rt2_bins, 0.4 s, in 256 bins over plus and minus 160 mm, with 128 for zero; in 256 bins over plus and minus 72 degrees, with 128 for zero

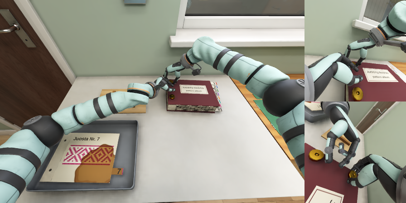R 701 -114 68, 0 0 -100, 35 94 0, 17, tips 12 23 105, 18 53 105, 3 53 105. L 640 -111 87, 11 -86 -50, -99 -12 0, 6, tips 12 -26 104, 13 -53 105, 5 -37 62. Base. Head -2 31. Camera 248 -4 455, 64 -2 -76, -3 -100 1

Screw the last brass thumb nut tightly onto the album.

0 127 134 128 128 128 128 248 128 128 128 128 128 128 128 128 128 128 128 129 128 128 128 234 128 128 128 128 128 128 128 128 128 128 128 128 128 128
